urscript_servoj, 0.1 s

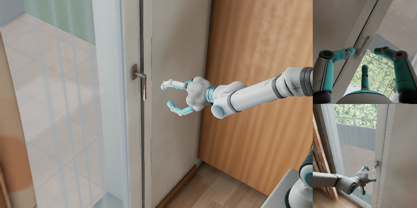R joints -2 -18 31 120 4 -19 -94, 633 -55 1038, 91 1 -42, -1 100 -1, 66, tips 0 -45 179, 36 21 179, -36 21 179. Camera -196 1170 2302, 44 -60 -67, -80 -60 1
servoj([-0.0328, -0.3067, 0.5456, 2.0994, 0.0694, -0.3391, -1.6322])
rq_move(164)
set_thumb([0.000, -0.045, 0.179])
set_index([0.036, 0.021, 0.179])
set_middle([-0.036, 0.021, 0.179])

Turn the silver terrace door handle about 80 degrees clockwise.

servoj([-0.0455, -0.1923, 0.6618, 2.0411, 0.0561, -0.6720, -1.6060])
rq_move(190)
set_thumb([0.000, -0.040, 0.178])
set_index([0.031, 0.018, 0.177])
set_middle([-0.031, 0.018, 0.177])
